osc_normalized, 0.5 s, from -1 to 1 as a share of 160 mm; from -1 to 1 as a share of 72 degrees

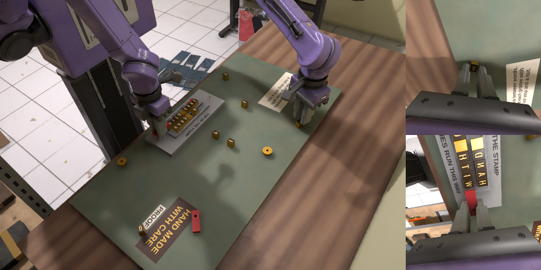R 379 -106 66, 0 0 -100, 100 3 0, 17. L 667 172 55, -1 0 -100, -93 36 0, 19. Camera 871 -423 687, -46 46 -76, 76 64 -8

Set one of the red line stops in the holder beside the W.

[-0.004, 0.001, -0.057, 0.000, 0.000, 0.000, 0.83, -0.003, 0.007, -0.108, 0.000, 0.001, -0.013, 0.52]
